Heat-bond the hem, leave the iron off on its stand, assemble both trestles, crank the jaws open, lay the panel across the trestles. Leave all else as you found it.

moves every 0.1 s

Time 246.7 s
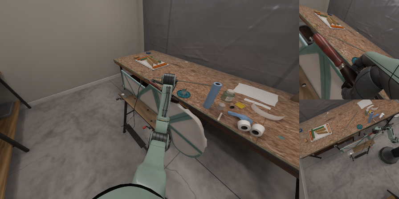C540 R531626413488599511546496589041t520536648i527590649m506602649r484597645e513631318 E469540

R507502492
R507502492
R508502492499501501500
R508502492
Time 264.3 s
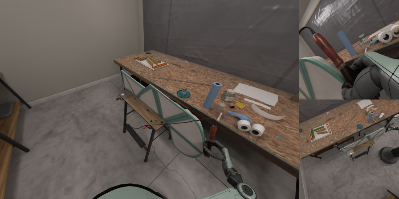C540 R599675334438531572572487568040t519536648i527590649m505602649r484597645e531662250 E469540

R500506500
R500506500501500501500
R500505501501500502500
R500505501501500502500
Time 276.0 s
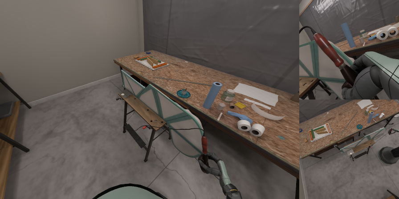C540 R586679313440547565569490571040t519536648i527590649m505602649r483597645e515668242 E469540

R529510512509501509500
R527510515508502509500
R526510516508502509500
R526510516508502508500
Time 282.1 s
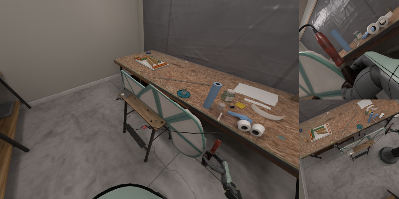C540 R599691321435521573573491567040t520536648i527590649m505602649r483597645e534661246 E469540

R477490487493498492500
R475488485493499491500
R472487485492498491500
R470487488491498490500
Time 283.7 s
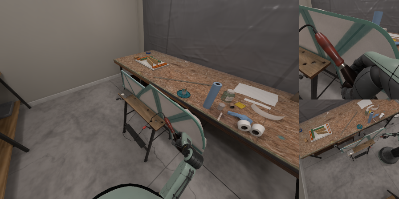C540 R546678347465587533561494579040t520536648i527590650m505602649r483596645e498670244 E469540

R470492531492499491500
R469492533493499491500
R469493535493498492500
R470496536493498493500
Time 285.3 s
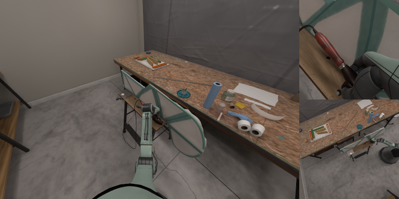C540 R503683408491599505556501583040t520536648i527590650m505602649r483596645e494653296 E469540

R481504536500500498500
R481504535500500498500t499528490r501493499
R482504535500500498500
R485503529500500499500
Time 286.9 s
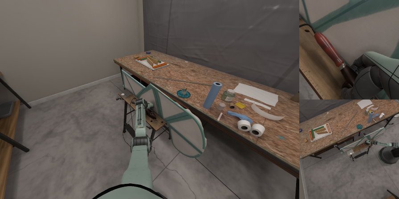C540 R492694429495600503555500583041t520536648i527590650m505601649r484596645e488637314 E469540

R501508500
R500506500
R500505500
R500502500
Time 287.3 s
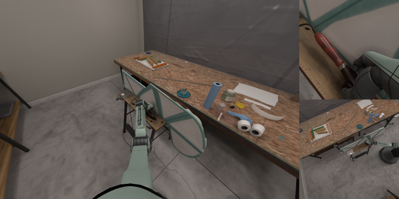C540 R492696430495600503555500583040t520536648i527590650m505601649r484596645e488637314 E469540

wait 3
R500503500t499515495i499496499m501494499r501496499
Rt501500500i500499500m500499500r500499500
Rt500499500i500501500m500501500r500501500
hold
Rt499500500i500501500m500502500r500501500
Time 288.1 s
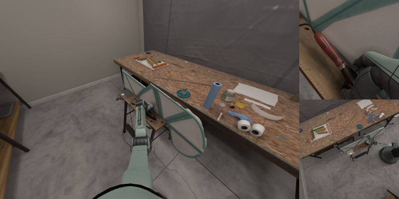C540 R492696430495600503556500583044t520533648i527591650m505602649r484598645e488637314 E469540

Ri500501500m500502500r500502500
Rt500496500i500505500m500506500r500506500
Rt500485500i500510500m500510500r500508500
R501501500t500478500i500512500m500514500r500510500
Rt500480500i500511500m500518499r500510500
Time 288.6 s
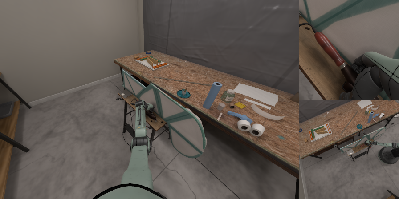C540 R492697430495600503556500583067t520519649i527601650m505610650r484607645e488637314 E469540

Rt500488500i500505500m500517499r500506500
Ri500501500m500514499r500502500
R501496501t500498500r500499500
R500488500r500498500
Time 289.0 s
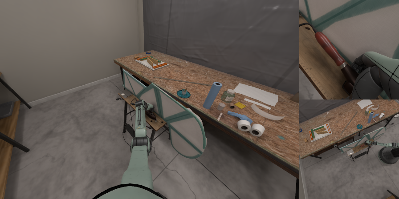C540 R492696429495600503556500583086t520507649i527606650m506620650r484612645e488638314 E469540

R500481500r500497500
R499477499r500497500
R498473498500499499500t500501500i500499500m499499499r500497500
R497469497500497497500m499492500r500495500
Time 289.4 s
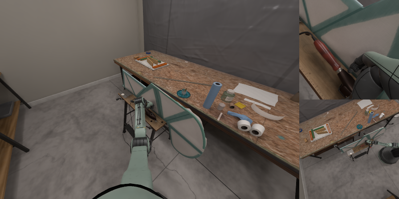C540 R491687429496600503555500583089t519507648i527605650m505626649r484609645e488638314 E469540

R495465495499494493500t500503500i500496500m500487500r500495500
R494460493498491489500i500497500m500487501r500495500
R493458492497489487500t500505500i500495500m500488500r500495500
R493462491497489487500m500489500
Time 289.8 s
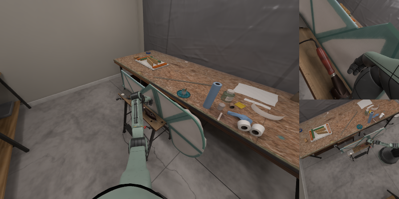C540 R489670426510600502544494590076t520510648i527601650m505609650r484602645e485638313 E469540

R494470490497489486500t500504500i500495500m500489500r500495500
R494479490497489486500i500498500m500500501
R494488489497490486500t501512500i500492500m500499500r500497500
R494496488497490486500t500502500i500498500m500497500
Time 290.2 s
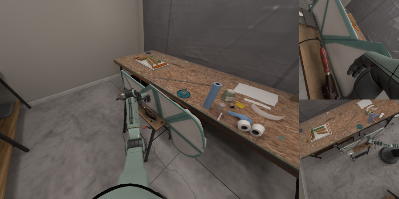C540 R488660421530595502527490596064t520517649i527596650m505603650r484597645e481639312 E469540

R495505488496490486500
R496512488497491486500t499497500m500495500
R497512490498493488500
R498509493498496493500
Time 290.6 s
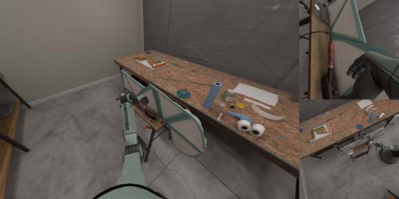C540 R487663416548587503512490599060t519517649i527595650m505597650r484597645e478644306 E469540

R498505496499498497500m500499500
hold
hold
hold
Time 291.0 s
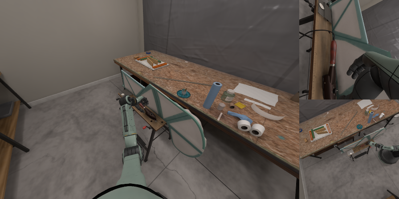C540 R486664415551586503510491599060t519517649i527595650m505596650r484597645e478645304 E469540

Rt500499500i500502500m500499500
Rt500493501i498509501m500487494r500492498
Rt500482501i496518501m501469477r501469485
Rt501479500i494524499m502462455r502456462
Rt501480498i495516498m502473452r503464446
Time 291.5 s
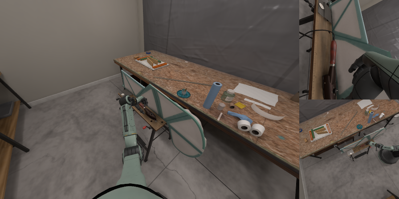C540 R487664415551586503510491599070t519500650i523615651m506563624r485564627e478645304 E469540

Rt500487498i496510498m502489467r502486456
Rm501499487r501497476
Rm500500495r500500491
Ri500501500m500500498r500500496
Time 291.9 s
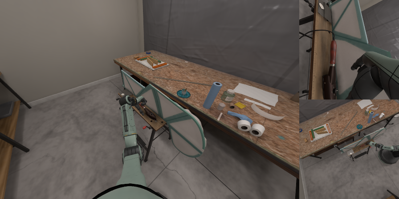C540 R487664415551586503510491599082t519487648i519625648m508553591r487548582e478645304 E469540

Rr500500498
hold
R501501500t500502500i500496501
R503503501t500503501i500497501
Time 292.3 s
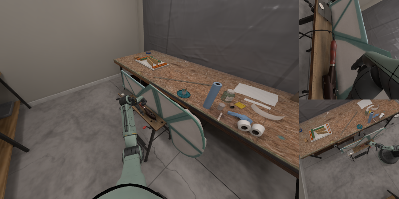C540 R487664415551586503510491599081t519488648i519624649m508553590r487548580e478645304 E469540

R505506502t500514503i500486503m500500497r500500498
R506507502500501499500t500505501i500495501m500500499r500501500
R506507502t500509502i500491502m500500498r500500498
R506506503t500496499i500503499m500500502r500500501
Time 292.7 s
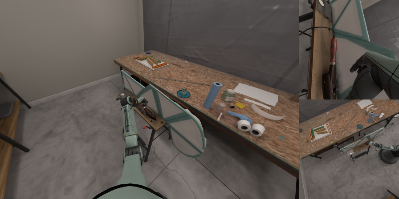C540 R489667416551586502511491599067t519497650i519614651m508553588r487549579e479645304 E469540

R506506503t500500499i500499499
R506507502500501501500
R506507502t500503499i500498499
R506506502t500503500i500496500
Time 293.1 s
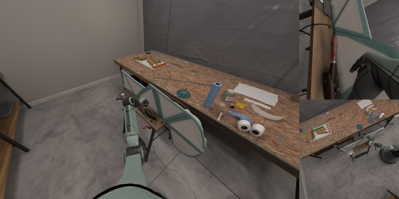C540 R492670417551586502512491599066t519498649i520613650m508553590r487549580e480645305 E469540

R506506502t500505500i500495500
R506507502500501500500t500505500i500495500
R506507502t500506500i500495500
R505507502t500507500i500495500
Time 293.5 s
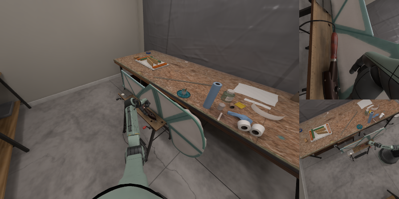C540 R495673418551586501513491599056t520504649i520607650m508553590r487549580e481645305 E469540

R505507502t500509500i500495500
R506506502500501500500t500510500i500495500
R507506502t500504500i500494500
R506506503t500503500i500495500
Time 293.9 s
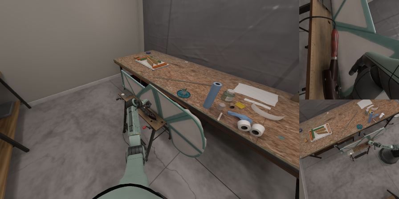C540 R497676419551586501514491599043t519514649i520600650m508553590r487549580e482645305 E469540

R506507503501500500500t500504500i500494500
R506507502501501500500t500508500i500495500
R505507501t500505500i500494500
R504505502t500506500i500495500
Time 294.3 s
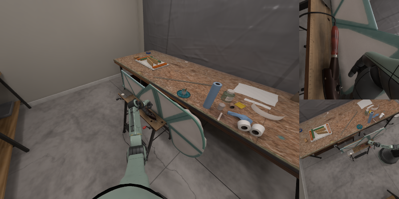C540 R500679420551586501515490598034t520520649i520593650m508553590r487549580e483645305 E469540

R504505502t500505500i500494500
R502504501t500507500i500495500
R501503500t500504500i500495500
Rt500504500i500495500
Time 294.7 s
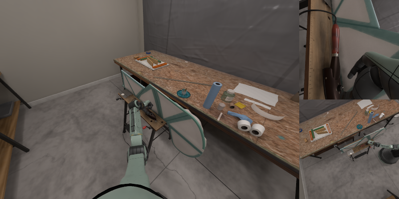C540 R501681421551586501515490598024t519526649i520587650m508553590r487549580e484645305 E469540

Rt500503499
Rt501511498i501489498m500500497r500500498
Rt500501500i500498500m500500499r500500501
R500501500t500501500i500497500r500500501
